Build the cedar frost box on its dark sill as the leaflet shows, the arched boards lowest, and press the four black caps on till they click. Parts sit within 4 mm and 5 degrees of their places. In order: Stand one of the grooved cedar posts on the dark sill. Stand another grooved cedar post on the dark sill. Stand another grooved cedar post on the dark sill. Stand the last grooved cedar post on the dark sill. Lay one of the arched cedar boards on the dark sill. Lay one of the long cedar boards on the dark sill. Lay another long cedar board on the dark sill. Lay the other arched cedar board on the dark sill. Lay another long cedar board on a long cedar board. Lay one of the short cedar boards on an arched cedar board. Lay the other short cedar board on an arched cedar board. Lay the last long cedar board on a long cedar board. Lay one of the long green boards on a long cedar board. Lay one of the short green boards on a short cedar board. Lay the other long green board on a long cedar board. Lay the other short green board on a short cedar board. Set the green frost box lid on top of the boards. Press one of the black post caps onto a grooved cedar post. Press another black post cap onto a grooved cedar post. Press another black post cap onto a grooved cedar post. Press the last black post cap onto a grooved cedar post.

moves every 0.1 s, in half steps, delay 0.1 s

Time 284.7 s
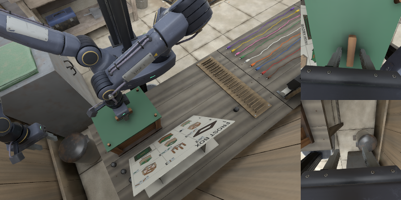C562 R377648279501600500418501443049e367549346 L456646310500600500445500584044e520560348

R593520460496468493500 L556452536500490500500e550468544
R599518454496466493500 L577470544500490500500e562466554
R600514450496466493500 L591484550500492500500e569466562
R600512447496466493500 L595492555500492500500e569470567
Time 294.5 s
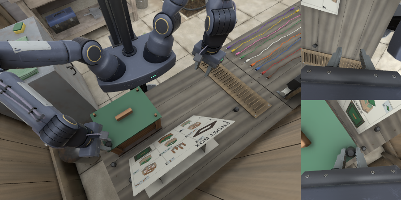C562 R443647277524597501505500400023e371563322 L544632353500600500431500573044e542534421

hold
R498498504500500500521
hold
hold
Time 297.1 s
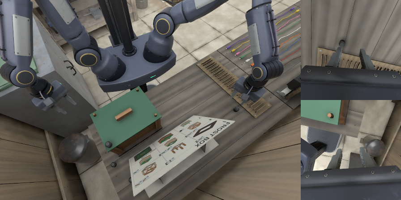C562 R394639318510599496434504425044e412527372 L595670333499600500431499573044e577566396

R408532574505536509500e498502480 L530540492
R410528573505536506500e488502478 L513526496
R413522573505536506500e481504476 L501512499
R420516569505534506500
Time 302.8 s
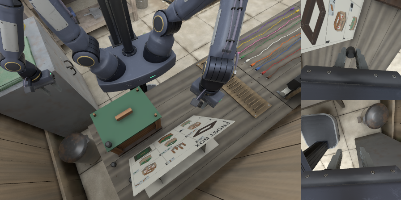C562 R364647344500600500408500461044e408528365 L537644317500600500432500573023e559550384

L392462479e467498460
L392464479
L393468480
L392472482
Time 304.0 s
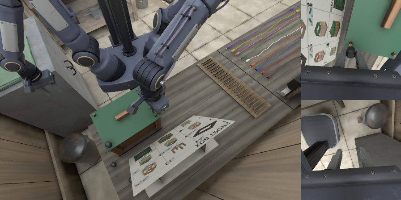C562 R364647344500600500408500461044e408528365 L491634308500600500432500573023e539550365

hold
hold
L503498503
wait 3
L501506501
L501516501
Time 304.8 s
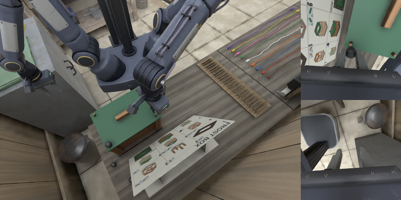C562 R364647344500600500408500461044e408528365 L491634308500600500432500573023e540550365

L500530503
L500538503
L500536503
L501528501500500500500
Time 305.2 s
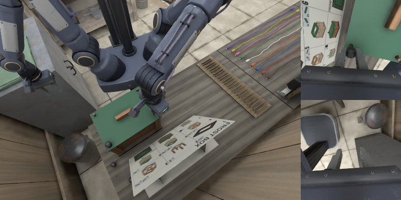C562 R364647344500600500408500461044e408528365 L491641308500600500432500573023e540552363

L500522503e504514486
L500518503
L501512501
L501508501
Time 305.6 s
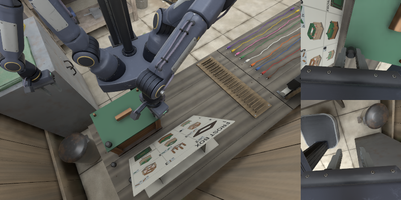C562 R364647344500600500408500461044e408528365 L491646308500600500432500573023e540554360

hold
hold
hold
L501502504
L501506504
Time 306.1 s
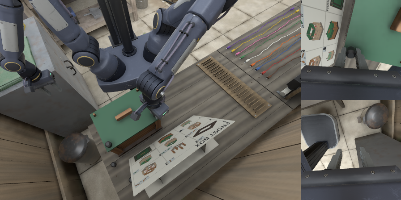C562 R364647344500600500408500461044e408528365 L491646308500600500432500573023e540554360

L501510501
L501510501
L500512503
L500518503
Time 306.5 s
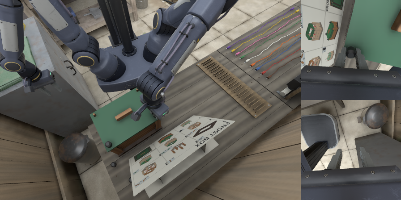C562 R364647344500600500408500461044e408528365 L491648308500600500432500573023e540555359

L500522503
L501498501
hold
hold
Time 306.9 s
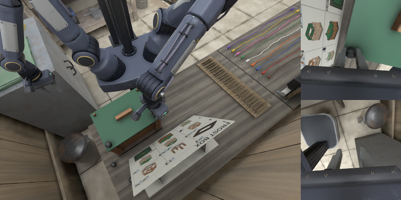C562 R364648344500600500408500461044e408528365 L491648308500600500432500573023e540555359

L500498503
hold
hold
L500498503500500500521
hold
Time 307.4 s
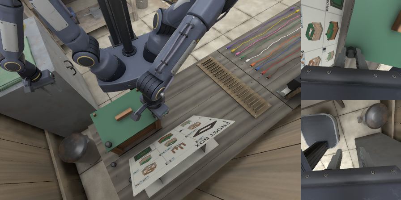C562 R364647344500600500408500461044e408528365 L491648308500600500432500573023e540555359

hold
hold
hold
hold
hold
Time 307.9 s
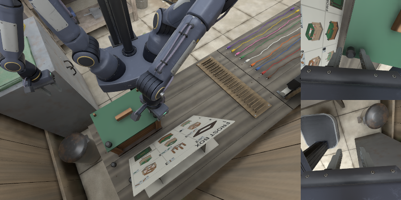C562 R364647344500600500408500461044e408528365 L491648308500600500432500573044e540555359

hold
R510504491499496499500 L503484503
R521510476497488497500 L507468507
R538516455496480493500 L523454517
R551522438495472491500 L542450529
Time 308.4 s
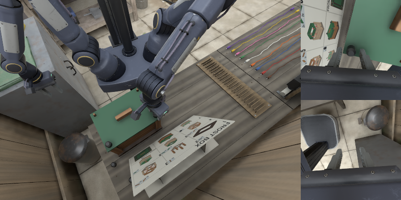C562 R365648341501600500410501457044e407528365 L492645308500600500432500573044e540553361

R562522423493466490500 L569464540
R567516416492464488500 L584486551
R570512410492464485500 L596506556
R568508412494466487500 L596514556
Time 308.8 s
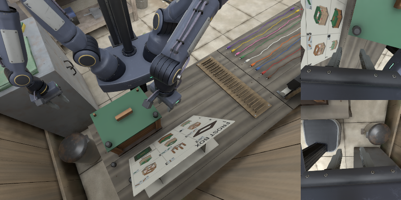C562 R377653326509600497422505438044e396530365 L504638316500600500432500573044e547548374

R571506409492464488500 L601520555e539492570
R571502412492464488500 L599522553
R571502412491464487500e425546452 L601524552
R570504413492464485500 L601522549
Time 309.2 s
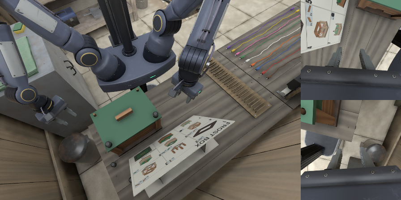C562 R391654307518598496441508420044e381536359 L525642326500600500432500573044e555545388

R570506416494464487500 L595520543500498500500
R575510416492464488500 L591518539
R575514422492464488500 L571512528
R573520426492464488500 L549506518
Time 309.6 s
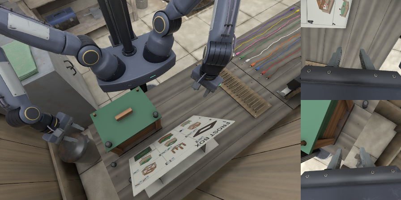C562 R406656288528596497464508407044e368548345 L545646335499600500431500573044e558544399

R573528429492464488500 L524502508
R573536432492464488500
R573546440494466487500
R572554446494468487500
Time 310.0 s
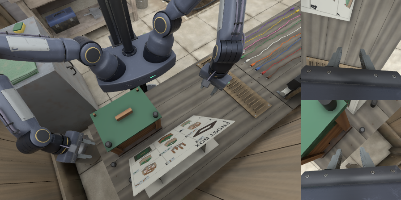C562 R421662273536593501491505401044e365563327 L552647337499600500431500573044e559545401

R559558458493472490500
R547556468493478493500
R529546482496486496500
R513528494
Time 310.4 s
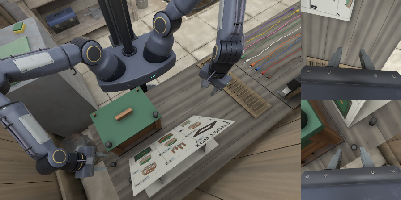C562 R434674263543590506512501401044e368580312 L551647337500600500431500573044e559544401

R503514500
R500502503497500500500
R500498503
hold
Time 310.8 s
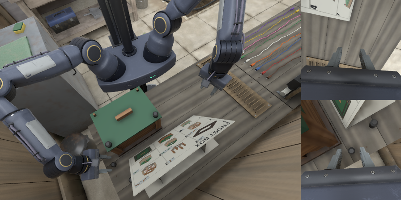C562 R436678262543590507514500401044e369584310 L551647337500600500431500573044e559544401

hold
hold
hold
R501496501
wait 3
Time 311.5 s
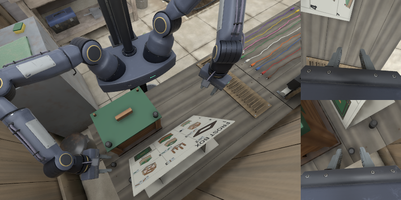C562 R436678261543590506514500401044e369583310 L551647337500600500431500573044e559544401

R500514503
R500534503e495532491
R501554501e499544484
R501564501500502500500
